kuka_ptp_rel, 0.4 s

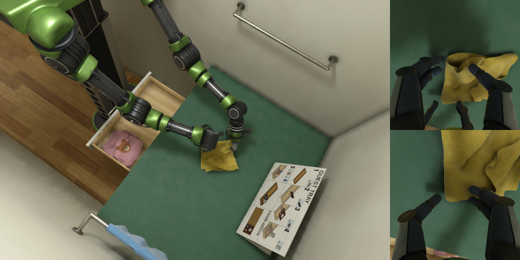R joints -10 31 66 34 -108 68, 623 -70 841, 11 -3 -99, 62 -78 9, 51, tips 0 -35 146, 12 34 147, -12 34 146. L joints -14 41 47 31 -55 132, 735 6 845, 4 -5 -100, 62 -78 6, 51, tips 0 35 146, 12 -34 147, -12 -34 147. Torso joints 631. Base. Camera 685 -501 2170, -10 33 -94, 85 51 9

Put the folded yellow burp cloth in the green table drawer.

R: PTP_REL {A1 0.02, A2 0.13, A3 -2.69, A4 -0.43, A5 2.12, A6 -1.49}
R: GRIP(51.7)
L: PTP_REL {A1 -0.02, A2 0.93, A3 -4.64, A4 1.50, A5 3.17, A6 -2.45}
L: GRIP(52.0)
